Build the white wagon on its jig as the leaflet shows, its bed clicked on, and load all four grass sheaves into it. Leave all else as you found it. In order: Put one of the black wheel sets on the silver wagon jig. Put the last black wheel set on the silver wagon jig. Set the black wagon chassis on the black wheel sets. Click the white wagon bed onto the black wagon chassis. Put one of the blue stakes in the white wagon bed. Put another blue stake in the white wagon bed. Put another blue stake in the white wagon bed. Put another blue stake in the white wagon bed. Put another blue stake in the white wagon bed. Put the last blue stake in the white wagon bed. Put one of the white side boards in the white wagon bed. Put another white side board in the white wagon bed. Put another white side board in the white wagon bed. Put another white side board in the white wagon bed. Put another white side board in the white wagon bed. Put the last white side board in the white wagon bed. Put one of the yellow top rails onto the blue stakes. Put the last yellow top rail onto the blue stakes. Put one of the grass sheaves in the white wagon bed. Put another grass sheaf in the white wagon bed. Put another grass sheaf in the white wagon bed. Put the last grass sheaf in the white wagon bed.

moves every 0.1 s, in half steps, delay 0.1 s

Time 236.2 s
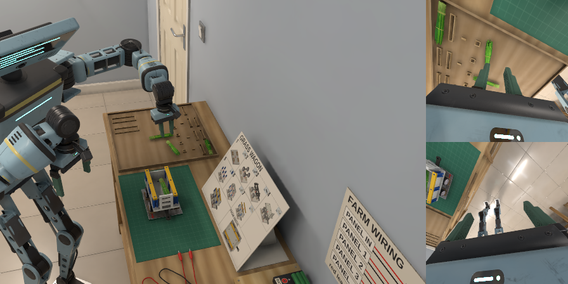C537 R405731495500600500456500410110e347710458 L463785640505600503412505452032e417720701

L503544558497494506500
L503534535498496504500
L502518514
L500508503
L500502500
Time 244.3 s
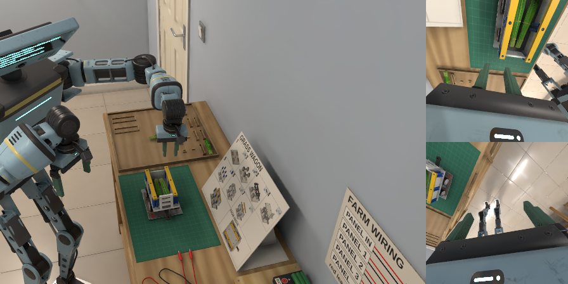C537 R405731495500600500456500410110e347710458 L472770587493600507403495478031e441713651

L561518585497500497500
L561522585497498497500e492508541
L561526585499498496500e490508537
L560530584497500494500e493512531
L559534582497500497500
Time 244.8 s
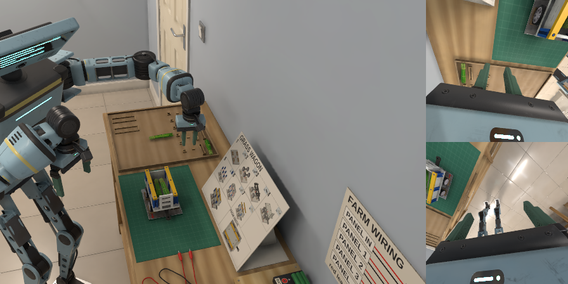C537 R405731495500600500456500410110e347710458 L487774608495600504403496477031e438716664

L557538581497498497500
L557542578496498496500
L554546578
L546552566497500497500
L537552548499500496500
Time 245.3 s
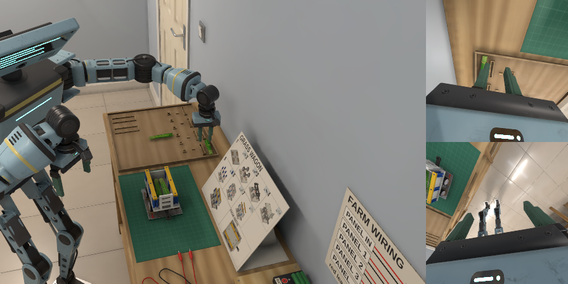C537 R405731495500600500456500410110e347710458 L504786633498600501403498477031e438723667

L522538529
L510520510499500499500
L503508503
L500504500
hold
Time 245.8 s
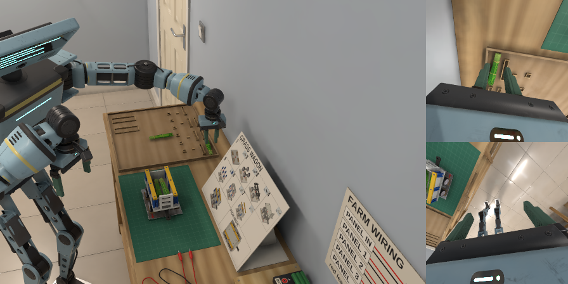C537 R405731495500600500456500410110e347710458 L510795640499600500403499477031e438727665

hold
hold
L500504500501500499493
L500508500
L500522500500502500500
L501532499
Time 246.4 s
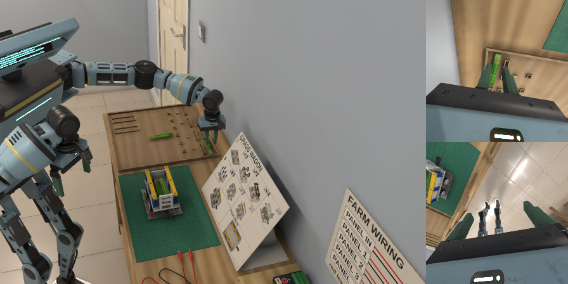C537 R405731495500600500456500410110e347710458 L510796641500600500403500477024e438728665

L501538499e502512484
L501538499500502500500e502512484
L500532500
L499528501
L501516501
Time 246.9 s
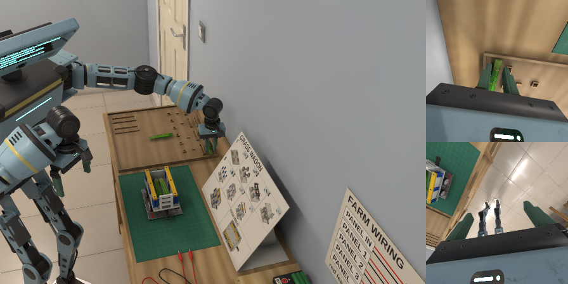C537 R405731495500600500456500410110e347710458 L510806640500600500402500478024e438732661

L501508499
hold
hold
L500502500500500500476
hold
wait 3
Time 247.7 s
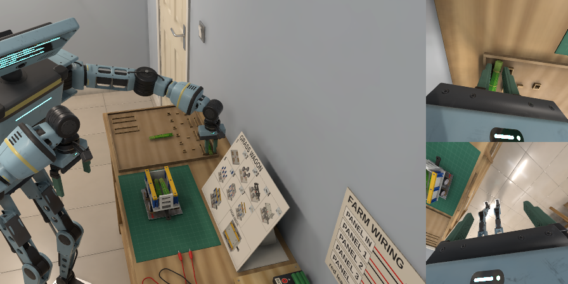C537 R405731495500600500456500410110e347710458 L510807641500600500402500478024e438733660

hold
hold
L500498500
L500492500
L500478500
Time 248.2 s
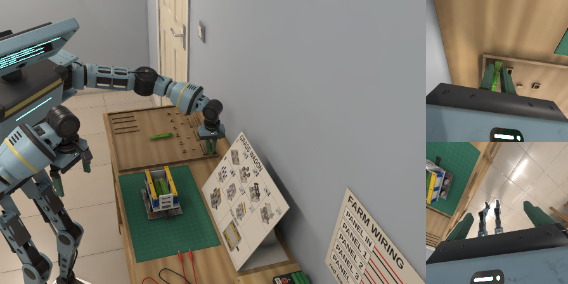C537 R405731495500600500456500410110e347710458 L510807640500600500402500478017e438733660

L499462496
L492448483500500497500
L483442467502498496500
L473442445502498493500
L465448428502500493500e497466517
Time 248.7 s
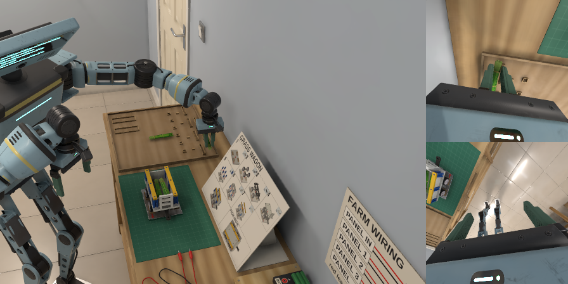C537 R405731495500600500456500410110e347710458 L507795635503600501403503477017e438727666

L460458420502500493500e501470504
L458464415502498493500
L457470414502498493500
L459470413502500493500
L457474414503500492500
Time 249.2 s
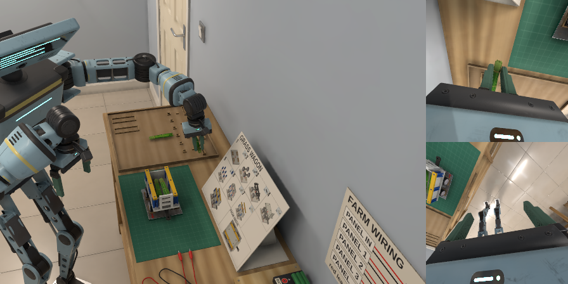C537 R405731495500600500456500410110e347710458 L496784612511599503403511477017e438720667

L456478412503500492500e510482461
L456482412502498493500e511482454
L457480411502498493500e510486447
L456486412502500493500e509492442
L456484410500500492500e507488435
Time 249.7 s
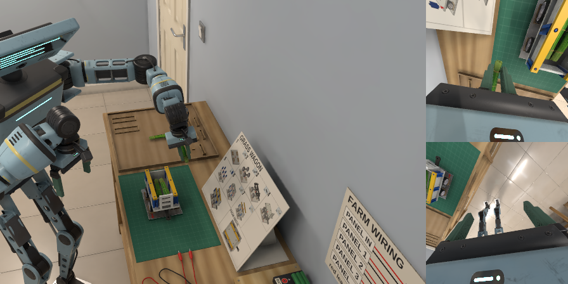C537 R405731495500600500456500410110e347710458 L484778588519598505405519476017e440717655

L456490410503500492500
L457490411503500492500
L456494410502498493500
L457504414502498493500
L461514424502500493500e492502428
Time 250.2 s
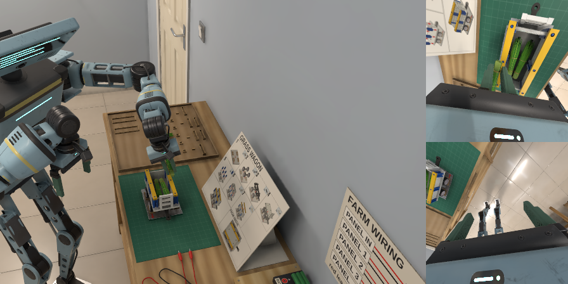C537 R405731495500600500456500410110e347710458 L472776563526596507407527476017e441715636

L469520438502500493500e490504440
L483518464500500494500e493506463
L493512484
L499506496
hold
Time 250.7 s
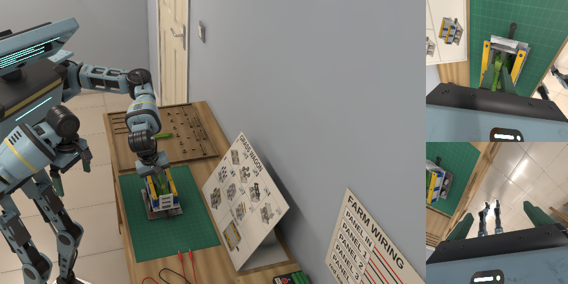C537 R405731495500600500456500410110e347709458 L466780551530595508408531476017e439716622

hold
hold
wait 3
L501504501
L503510500
L507522502
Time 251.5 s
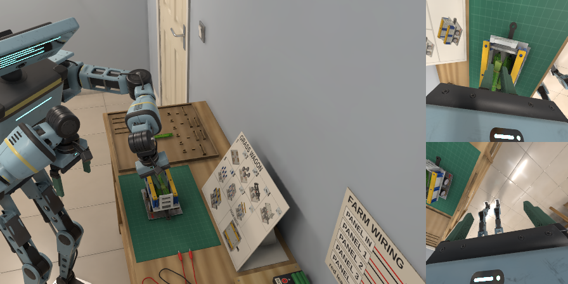C537 R405731495500600500456500410110e347710458 L466780552530595508408531476017e439716622

L510530502
L510530502
L507524502
L504516502
L503506500
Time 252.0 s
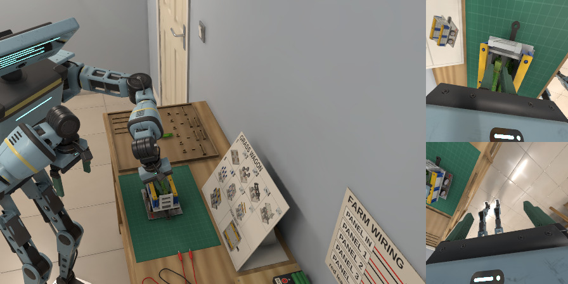C537 R405731495500600500456500410110e347710458 L468788552530595508408531476017e439720622

L500502500
L500502500500500500510
L500500500500500500504
hold
L500496500
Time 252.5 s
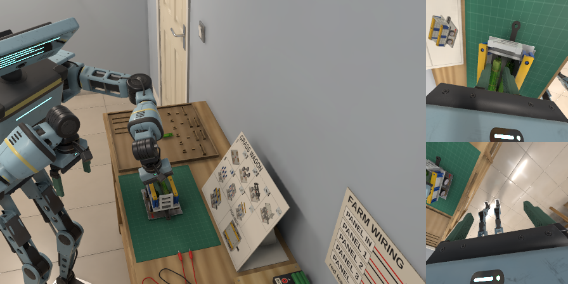C537 R405731495500600500456500410110e347710458 L468788552530595508408531476021e439721622

L497492500
L494478500
L490468501500498500500
L488460514501492501500
L488460531500486503500
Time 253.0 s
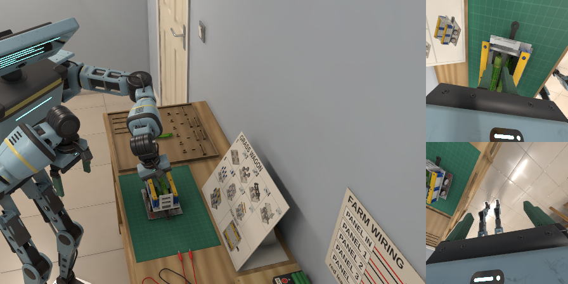C537 R405731495500600500456500410110e347710458 L467783552530595508408531475021e439719623

L486468555498476504500e509476547
L485482575498468507511
L484490584498466507500
L482496586497466506500
L482502586497466506500
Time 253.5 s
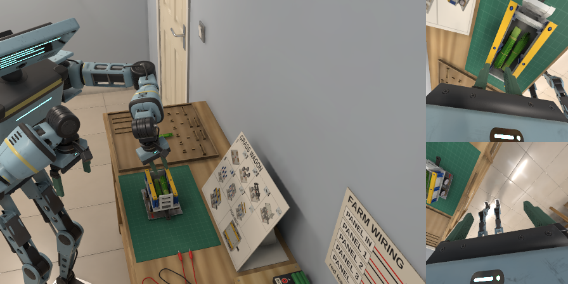C537 R405731495500600500456500410110e347710458 L463776570523596513417527451032e441714637

L482504586496466507500
L482504586496464507500e491498580
L482506586497464506500
L481506584496466504500
L481508584496466504500
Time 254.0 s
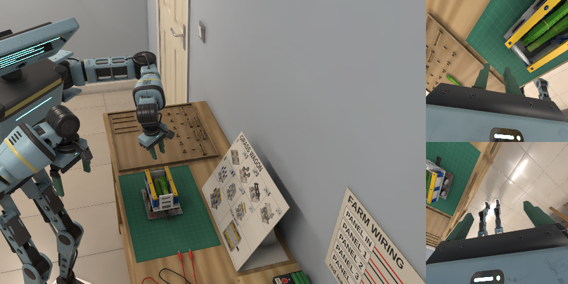C537 R405731495500600500456500410110e347710458 L458777592514598515435521427032e440715659

L484508584494466505500
L484510584494466505500
L482512583496466504500
L482512583494466503500
L484512582494466503500
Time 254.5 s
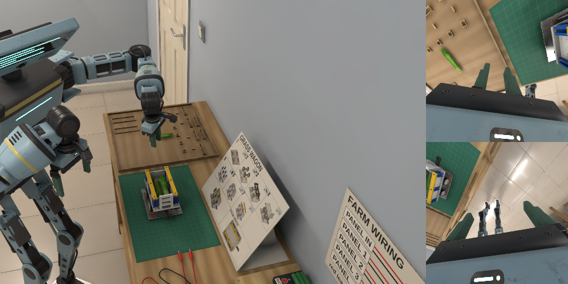C537 R405731495500600500456500410110e347710458 L453780618505599513464514408032e431718682

L485512583494464503500
L484514582494464503500
L484516582494466500500
L484518582494466500500
L484520582493466501500
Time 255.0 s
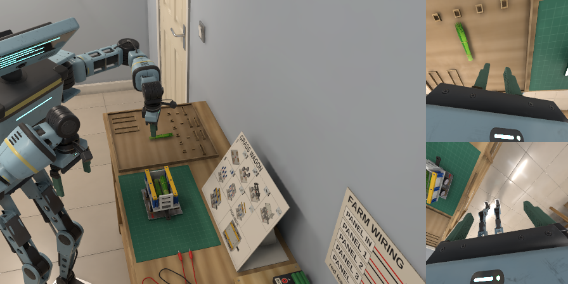C537 R405731495500600500456500410110e347710458 L449783638501600508494508401032e415721703

L485524580494466500500
L487526576493466498500
L488532566493470498500
L490536553496474498500
L495528532499484499500
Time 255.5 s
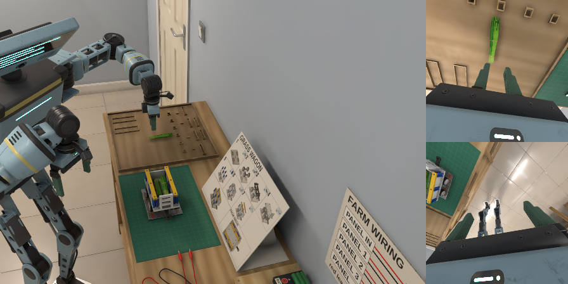C537 R405731495500600500456500410110e347710458 L445791661500600501528501404032e396721716

L498516513500492500500
L500506503
hold
hold
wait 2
L500504500
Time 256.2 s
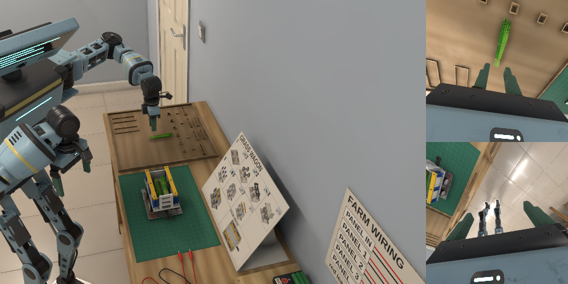C537 R405731495500600500456500410110e347710458 L444795664500600501533501406032e393721718

L500510500
L499522499
L499534499
L499540499
L501538499
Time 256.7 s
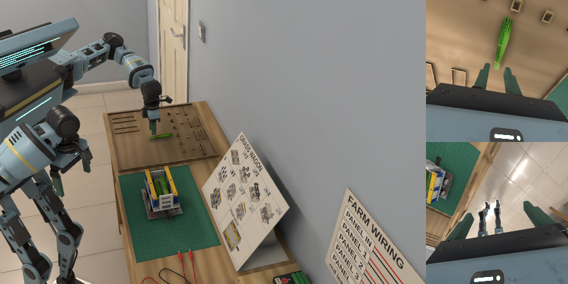C537 R405731495500600500456500410110e347710458 L444799664500600501533501406032e395721717

L500534500
L500526500
L500516500
L500508500
hold
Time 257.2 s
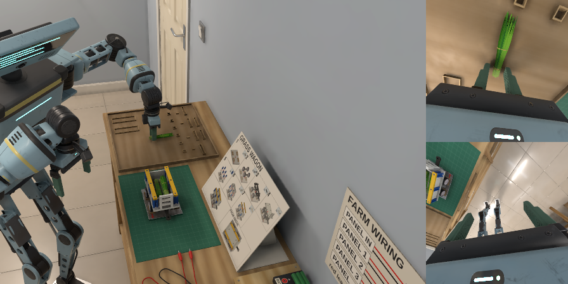C537 R405731495500600500456500410110e347710458 L444808664500600501533501406032e397722716

hold
L500500500500498500468
hold
hold
hold
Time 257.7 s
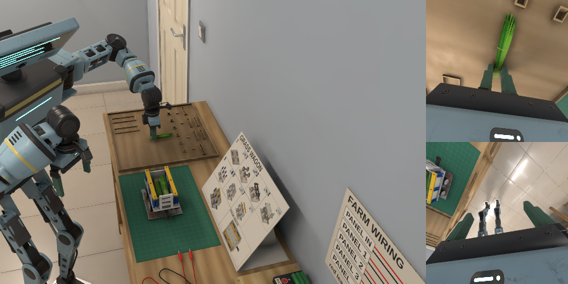C537 R405731495500600500456500410110e347710458 L444808664500600501534501406017e397722716

hold
L500496500
L499490499500502500500
L500474494500506500500
L503460489499510501500
L504452475499518501500
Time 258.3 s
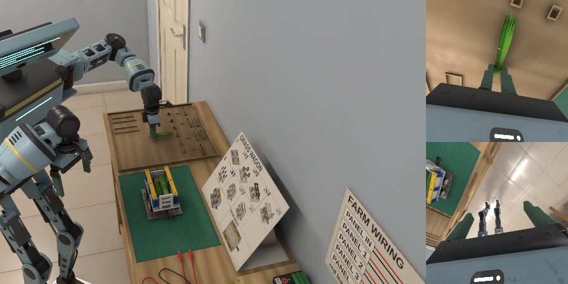C537 R405731495500600500456500410110e347710458 L444804663500600500531500405017e397722716

L505450456499528501500
L509452442500534503500
L510458432500538503500
L512464428501538501500e558494465
L512466428501538501500
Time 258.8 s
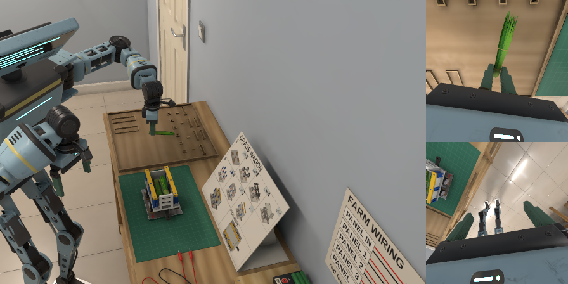C537 R405731495500600500456500410110e347710458 L446791648498600500502500400017e404722712

L513466427500538503500
L512472425500536503500
L511474424500536503500
L511474424500538503500
L512476425501538501500
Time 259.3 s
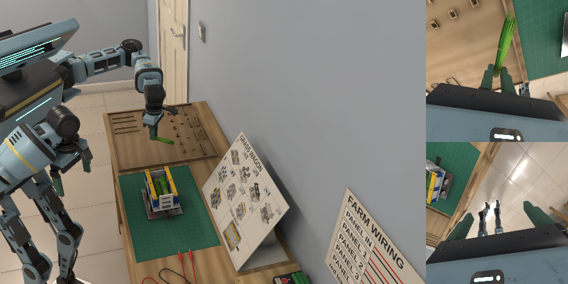C537 R405731495500600500456500410110e347710458 L449783628496600502466500406017e420719699

L512478425501538501500
L513478424501538501500
L512480423501536501500e542484428
L512482423500536500500
L512482423500538500500
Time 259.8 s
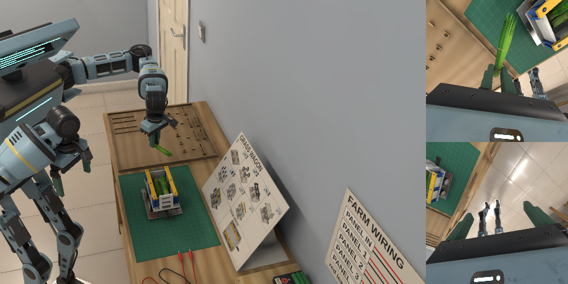C537 R405731495500600500456500410110e347710458 L453777607495600505435501424017e433717679

L512482423501538501500
L513486424501536501500
L514490421501536501500
L514494421503538500500
L513500424503538500500e509494417
